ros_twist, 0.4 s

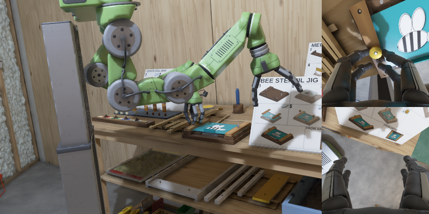R 580 -197 246, 34 0 -94, 83 -47 30, 126, tips 18 -74 147, 18 74 147, -18 74 147, -18 -74 147. L 410 281 63, 0 -1 -100, 33 -94 1, 24, tips 19 20 147, 18 -20 147, -18 -14 145, -18 14 145. Base. Camera 33 -1184 461, 14 97 -20, 98 -17 -10

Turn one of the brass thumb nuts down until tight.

right_twist: {linear: {x: 0.000, y: 0.000, z: 0.000}, angular: {x: 0.00, y: 0.00, z: 0.00}}
right_gripper: {position: 0.126}
right_thumb: {thumb_x: 0.000, thumb_y: 0.000, thumb_z: 0.000}
right_index: {index_x: 0.000, index_y: 0.000, index_z: 0.000}
right_middle: {middle_x: 0.000, middle_y: 0.000, middle_z: 0.000}
right_ring: {ring_x: 0.000, ring_y: 0.000, ring_z: 0.000}
left_twist: {linear: {x: 0.000, y: 0.003, z: 0.000}, angular: {x: 0.00, y: 0.00, z: -0.17}}
left_gripper: {position: 0.026}
left_thumb: {thumb_x: 0.001, thumb_y: 0.019, thumb_z: 0.005}
left_index: {index_x: 0.000, index_y: -0.020, index_z: 0.005}
left_middle: {middle_x: 0.000, middle_y: -0.004, middle_z: -0.001}
left_ring: {ring_x: 0.000, ring_y: 0.004, ring_z: 0.001}
cmd_vel: {linear: {x: 0.000, y: 0.000}, angular: {z: 0.000}}
